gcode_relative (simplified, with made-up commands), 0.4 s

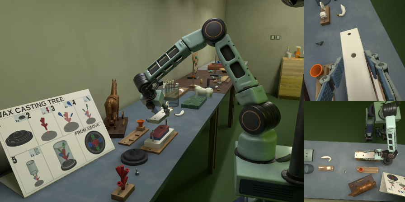R 464 -263 148, -10 -72 -69, -99 13 1, 52. Base. Camera 152 920 554, 28 -92 -27, -96 -29 -1

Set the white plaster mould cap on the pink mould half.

G91 G1 X0.0 Y0.0 Z0.0 A0.0 B0.0 C0.0 S40.6
M100 (base) 0.4 31.7 0.0
